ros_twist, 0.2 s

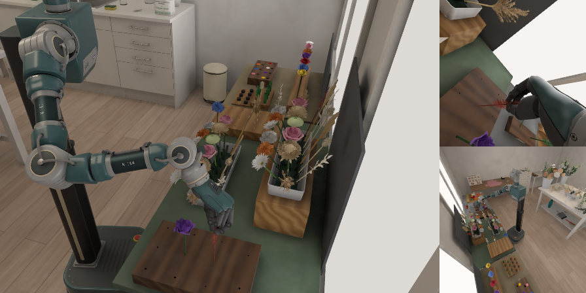R 555 -484 209, -9 -27 -96, 97 -26 -2, 0, tips 15 40 125, 24 55 125, 6 53 126, -10 41 59, -20 38 56. Base. Camera 560 -1067 893, 0 81 -59, 100 2 3

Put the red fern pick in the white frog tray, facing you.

twist: {linear: {x: -0.008, y: 0.020, z: 0.005}, angular: {x: -0.12, y: -0.06, z: 0.00}}
gripper: {position: 0.000}
thumb: {thumb_x: 0.000, thumb_y: 0.000, thumb_z: 0.000}
index: {index_x: 0.000, index_y: 0.000, index_z: 0.000}
middle: {middle_x: 0.000, middle_y: 0.000, middle_z: 0.000}
ring: {ring_x: 0.000, ring_y: 0.000, ring_z: 0.000}
little: {little_x: 0.000, little_y: 0.000, little_z: 0.000}
cmd_vel: {linear: {x: 0.000, y: 0.000}, angular: {z: 0.00}}
